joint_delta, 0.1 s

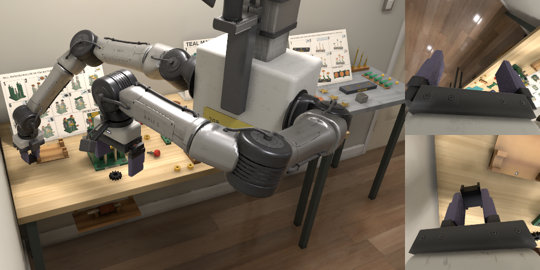R joints 42 88 -88 75 -89 43 85, 280 -735 77, -1 -15 -99, -100 7 0, 31. L joints 103 5 -84 93 103 -96 89, 440 -87 463, 0 0 -100, 0 -100 0, 94. Torso joints 628. Base. Camera 982 498 1043, -70 -47 -54, -59 80 7

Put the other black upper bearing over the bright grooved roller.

R512596483642460501592489 B500500500
